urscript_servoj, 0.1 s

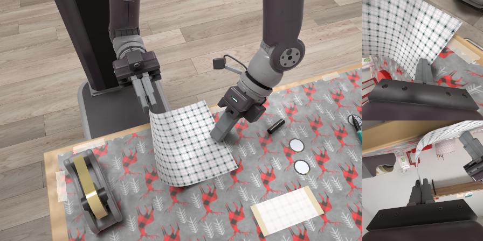R joints -56 67 30 94 56 -96 11, 444 48 93, 100 0 0, 0 100 4, 6. L joints 15 55 27 75 65 40 -53, 518 181 16, 20 -55 -81, -28 76 -58, 0. Torso joints 683. Camera 770 -2 573, -48 18 -86, 33 95 1
servoj([-0.9721, 1.1643, 0.5208, 1.6363, 0.9794, -1.6706, 0.1912]) # right
rq_move(239) # right
servoj([0.2677, 0.9624, 0.4673, 1.3167, 1.1381, 0.6936, -0.9264]) # left
rq_move(255) # left
set_torso([0.683])

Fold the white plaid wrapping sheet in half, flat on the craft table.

servoj([-0.9579, 1.1964, 0.4409, 1.6134, 0.9511, -1.6086, -0.3066]) # right
servoj([0.2410, 1.0138, 0.4273, 1.2621, 1.1135, 0.6988, -0.8607]) # left
